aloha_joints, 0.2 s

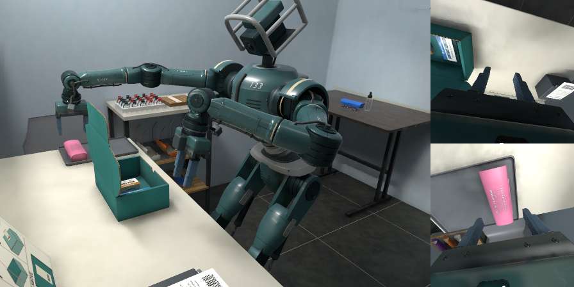R joints 96 28 -110 26 -82 85 -94, 639 -430 909, 5 -16 -99, 100 3 5, 85. L joints 88 52 -75 109 -99 95 -126, 486 231 962, 26 0 -97, 1 100 0, 51. Torso joints 319. Base. Camera 848 943 1374, -50 -78 -37, -85 53 3
[1.538, 0.916, -1.304, 1.894, -1.727, 1.654, -2.202, 0.46, 1.683, 0.494, -1.915, 0.455, -1.423, 1.475, -1.646, 0.77, 0.319, 0.000, 0.000, 0.000]

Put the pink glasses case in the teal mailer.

[1.538, 0.915, -1.304, 1.894, -1.727, 1.654, -2.203, 0.46, 1.622, 0.505, -1.910, 0.476, -1.420, 1.430, -1.629, 0.69, 0.319, 0.000, 0.000, 0.000]
